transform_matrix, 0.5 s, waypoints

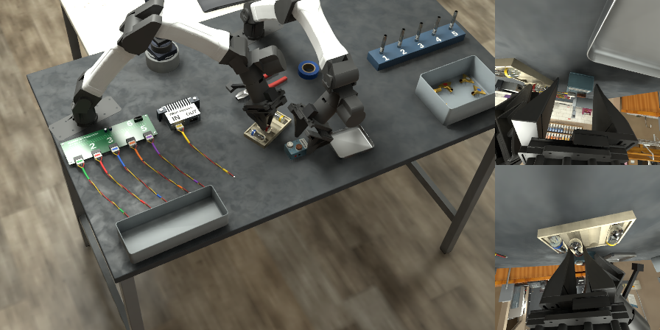R 399 70 31, 56 13 -82, -23 97 -1, 18. L 507 123 22, -15 -63 -76, 98 -21 -2, 62. Camera 1328 -773 1467, -47 40 -79, 62 79 3
right matrix: -0.798 -0.233 0.556 0.399 -0.196 0.973 0.126 0.070 -0.570 -0.008 -0.822 0.031; gripper: 0.018
left matrix: 0.145 0.978 -0.150 0.507 0.745 -0.208 -0.634 0.123 -0.651 -0.020 -0.759 0.022; gripper: 0.062

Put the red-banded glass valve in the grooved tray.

right matrix: -0.795 -0.236 0.558 0.399 -0.197 0.972 0.129 0.072 -0.573 -0.007 -0.820 0.023; gripper: 0.014
left matrix: 0.153 0.979 -0.133 0.518 0.743 -0.203 -0.638 0.154 -0.652 -0.001 -0.758 0.059
